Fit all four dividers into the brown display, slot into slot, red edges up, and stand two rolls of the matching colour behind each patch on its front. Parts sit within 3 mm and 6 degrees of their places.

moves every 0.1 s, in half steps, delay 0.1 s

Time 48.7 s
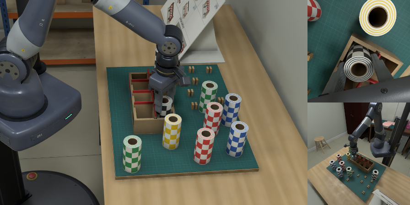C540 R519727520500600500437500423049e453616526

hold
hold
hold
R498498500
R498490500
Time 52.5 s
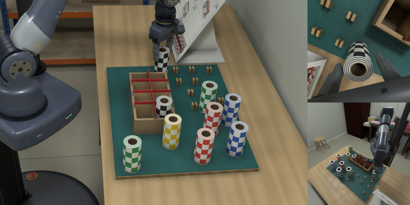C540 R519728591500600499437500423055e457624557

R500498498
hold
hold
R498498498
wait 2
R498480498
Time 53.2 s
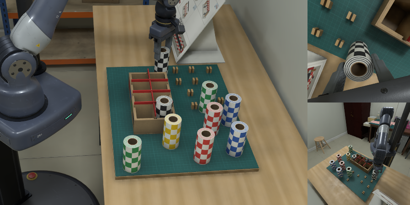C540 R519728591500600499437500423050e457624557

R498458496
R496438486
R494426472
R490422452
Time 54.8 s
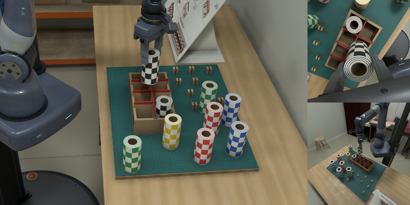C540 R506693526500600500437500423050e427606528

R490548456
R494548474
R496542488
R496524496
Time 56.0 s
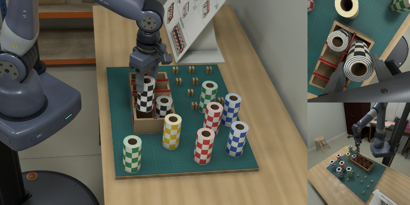C540 R504710519500600500437499423050e433608527

R498562498
R498564498
R498558500
R498542500
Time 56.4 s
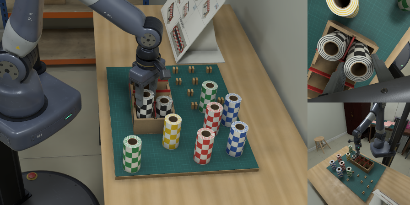C540 R504724519500600500437499423050e441610526

R498526500
R498510498
hold
hold
R498498500
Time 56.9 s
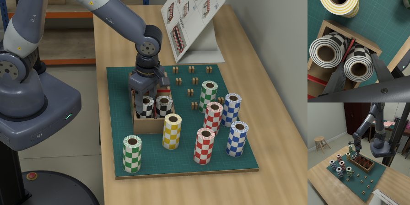C540 R504727519500600500437500423050e443611526

hold
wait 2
R498500498500500500516
hold
hold
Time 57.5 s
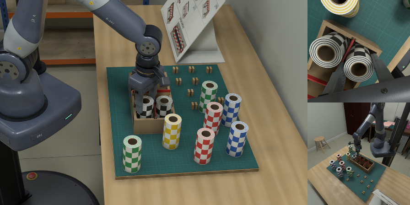C540 R504727519500600499437499423055e443611526

hold
hold
hold
R498490500
R498470498
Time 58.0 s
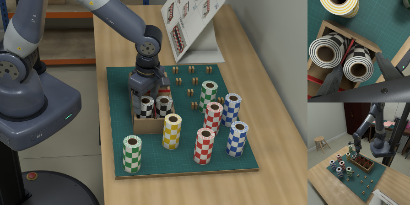C540 R504727519500600499437499423066e443611526

R498450494
R494434482
R490432464
R486446442
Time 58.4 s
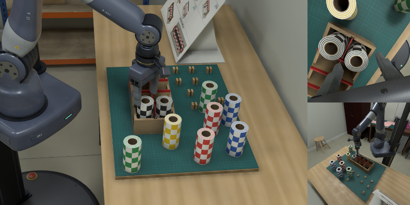C540 R504714515500600499437500423066e434608525

R482474420
R480500398
R476518386
R474528378
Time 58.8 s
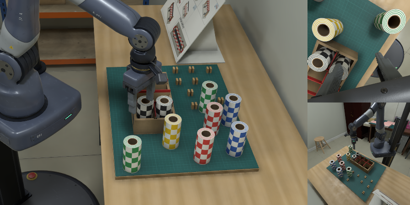C540 R499712494500600500437500423066e433608520

R476530388
R482524416
R488514448
R494506478
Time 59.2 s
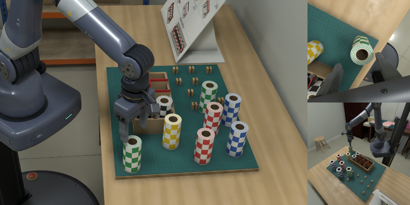C540 R496717477500600500437500423066e436610513

hold
hold
R498500500
hold
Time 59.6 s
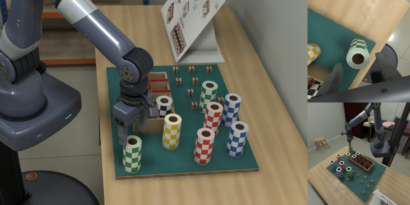C540 R495718475500600500437500423066e437611512

R498504500
R500516502
R500530502
R500542500
R500542500
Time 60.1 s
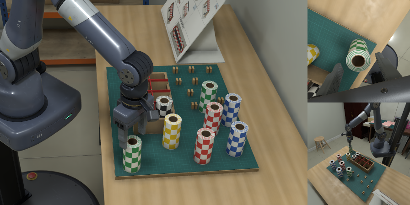C540 R496721475500600500437500423066e439612511

R498528500
R498514500
R498506500
hold
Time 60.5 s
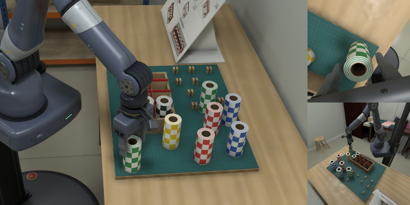C540 R496728475500600500437500423066e442614508

hold
R498498500500502498481
hold
R498498500500500500500
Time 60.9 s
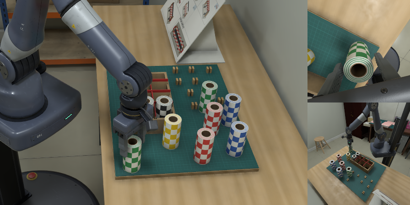C540 R496728475500600500436500423053e442613508

hold
hold
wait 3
R498478500
R500454500
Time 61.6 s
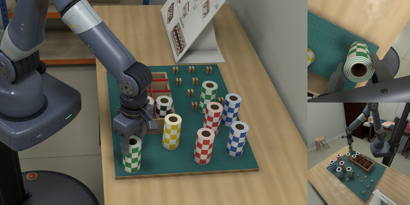C540 R496728476500600500436500423049e441613509

R500434504
R504426516
R516428548
R528434582
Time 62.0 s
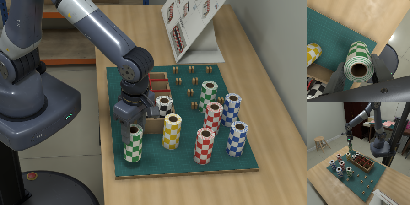C540 R497714478500600500436500423049e434609515

R536440604
R538442610
R542442614
R542446614
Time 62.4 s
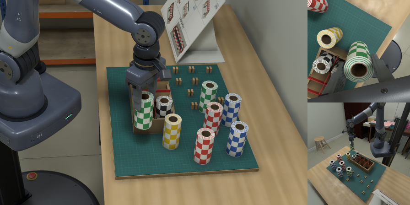C540 R504702498500600499436499423049e431608522

R542452616
R540462616
R534482598
R526504574
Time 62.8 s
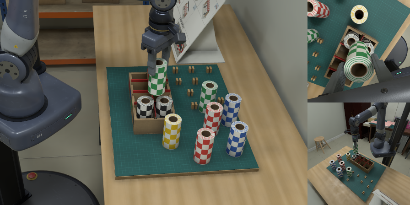C540 R514691525500600499436499423049e434608529

R516534546
R508556522
R502560506
R498550500
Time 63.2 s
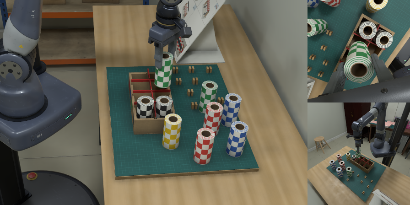C540 R517698534500600499436499423049e439610531

R496528498
hold
hold
hold
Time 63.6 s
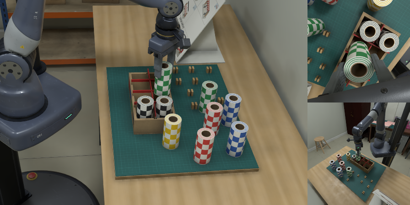C540 R517705534500600499436499423049e441610531

R500504498
R500512498
R498524498
R496532498
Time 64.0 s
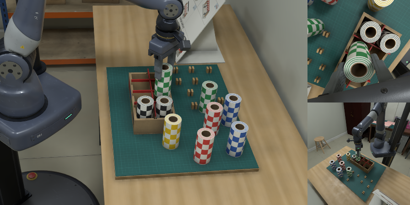C540 R518708534500600499436500423049e443611531

R498548498
R498564498
R498564500
R496558500
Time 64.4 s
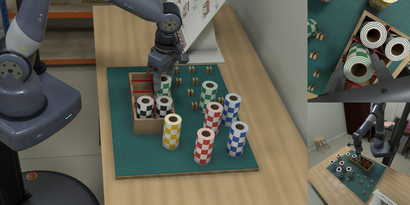C540 R518721534500600499436499423049e449614531

R496542498
R498524498
R498510498
R498502500
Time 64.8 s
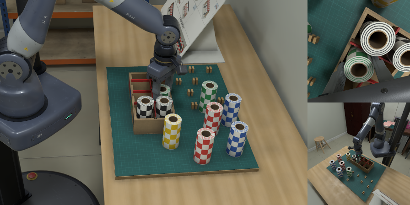C540 R518727534500600499436500423049e452616531

hold
hold
R498498498
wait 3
R498500500500500500517
hold
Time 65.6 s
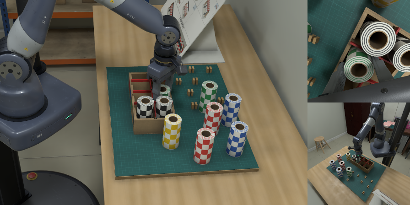C540 R518727534500600499436500423050e452616531

hold
hold
hold
hold
R496492498
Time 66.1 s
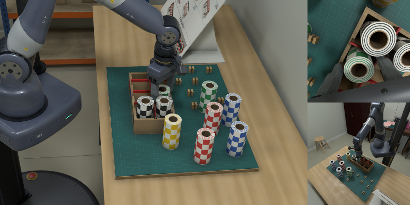C540 R518728534500600499436499423066e452616531

R496476498
R500458500
R506444500
R520442504
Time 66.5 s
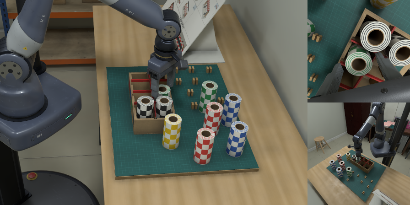C540 R518720534500600499436499423066e448614531

R546458510
R576480516
R598500520
R610510522
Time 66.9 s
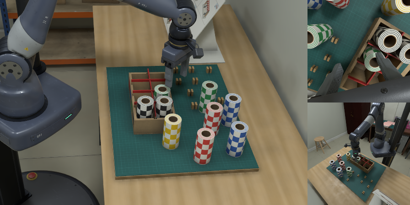C540 R533714537500600499436499423066e458619533

R606514522
R592514518
R564510514502498498500
R538504508
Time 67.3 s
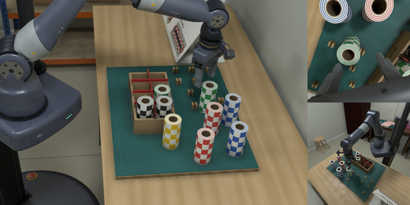C540 R554717541499600500437499423066e474632535

R516500504
hold
hold
hold
hold
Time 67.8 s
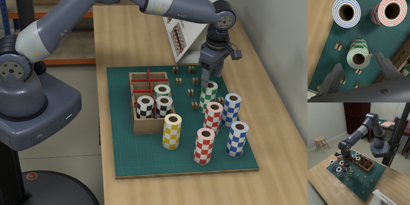C540 R556718542500600500437500423066e475634535

R498510498
R498526498
R498538500
R498540500
